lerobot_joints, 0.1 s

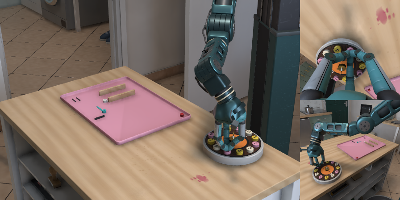R joints -65 42 46 40 -78 99, 239 514 52, 0 3 -100, 78 -63 -1, 0, tips 0 -5 151, 5 3 151, -5 3 151. Torso joints 721. Base. Camera 684 1746 860, -15 -88 -45, -98 18 -2
{"j1.pos": -65.3, "j2.pos": 41.9, "j3.pos": 45.9, "j4.pos": 40.0, "j5.pos": -78.0, "j6.pos": 98.9, "grip.pos": 0, "thumb_x.pos": 0.0, "thumb_y.pos": -5.2, "thumb_z.pos": 150.8, "index_x.pos": 5.1, "index_y.pos": 2.9, "index_z.pos": 150.9, "middle_x.pos": -5.0, "middle_y.pos": 2.9, "middle_z.pos": 150.9, "t1.pos": 720.8, "forward.pos": 0.0, "left.pos": 0.0, "turn_left.pos": 0.0}

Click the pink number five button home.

{"j1.pos": -65.6, "j2.pos": 42.6, "j3.pos": 45.0, "j4.pos": 39.4, "j5.pos": -78.7, "j6.pos": 99.7, "grip.pos": 43, "thumb_x.pos": 0.0, "thumb_y.pos": 32.8, "thumb_z.pos": 116.9, "index_x.pos": -38.5, "index_y.pos": -21.8, "index_z.pos": 95.6, "middle_x.pos": 38.9, "middle_y.pos": -22.1, "middle_z.pos": 96.0, "t1.pos": 719.3, "forward.pos": 0.0, "left.pos": 0.0, "turn_left.pos": 0.0}
